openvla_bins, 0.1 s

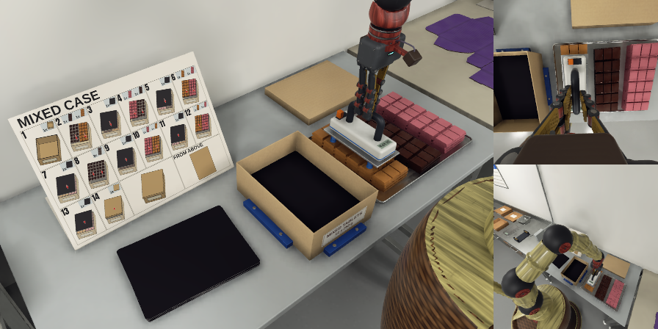R 284 -134 1025, 1 73 69, 80 -42 43, 18. Base. Camera 778, -1 -72 -69

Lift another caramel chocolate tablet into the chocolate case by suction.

128 128 128 128 128 128 18 128 128 128
